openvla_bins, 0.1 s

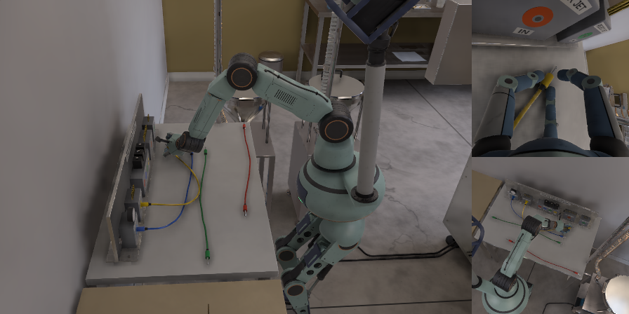R -284 -45 1799, -47 4 88, 59 -73 35, 26, tips 0 -20 146, 19 11 147, -18 11 147. Base. Camera 1856, 2 -82 -57

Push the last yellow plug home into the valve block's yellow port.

128 128 128 128 128 128 0 128 128 128 127 127 128 128 128 128 128 128 128
